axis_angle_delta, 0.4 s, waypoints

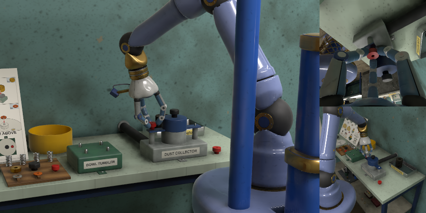R 433 186 115, 1 -26 -97, 54 -81 22, 22, tips 0 -18 145, 16 10 147, -17 11 147. Base. Camera -1069 747 521, 91 -36 -22, -36 -93 1

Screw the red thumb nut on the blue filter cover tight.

position: 0.0 0.0 -0.2; rotation: 0.01 -0.27 -0.96 55.8; gripper: 0.7; thumb: 0.0 0.6 -0.2; index: -1.0 -0.7 -0.5; middle: 0.9 -1.1 -0.6
base: 0.0 0.0 0.0
